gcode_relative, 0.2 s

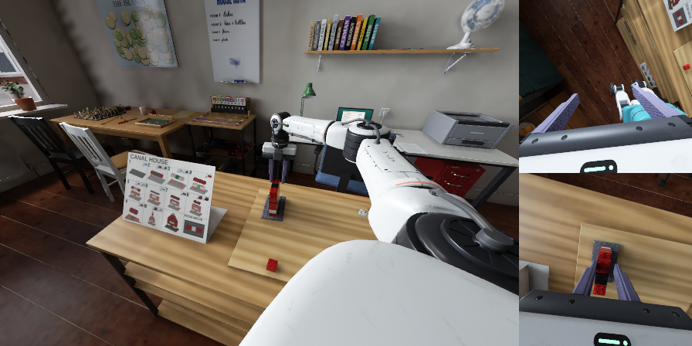R 477 -596 153, 0 0 -100, -88 -48 0, 40. L 358 257 494, 0 0 -100, 0 -100 0, 128. Base. Head -49 33. Camera 127 -67 597, 55 -64 -55, -76 -65 0

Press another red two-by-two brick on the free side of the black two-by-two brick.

T1 G91 G1 X0.0 Y0.0 Z0.0 A0.0 B0.0 C0.0 S40.6
